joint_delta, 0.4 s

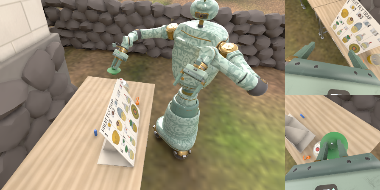R joints 70 58 -61 109 76 -79 -118, 587 -286 1025, 64 11 -76, 16 -99 0, 30. L joints 75 63 -48 130 96 -114 -83, 499 288 1139, 68 3 -74, 5 -100 1, 110. Torso joints 337. Base. Camera 1106 699 1631, -50 -61 -62, -80 60 5

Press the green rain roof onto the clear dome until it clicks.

R513440479529474434598496 B500500500
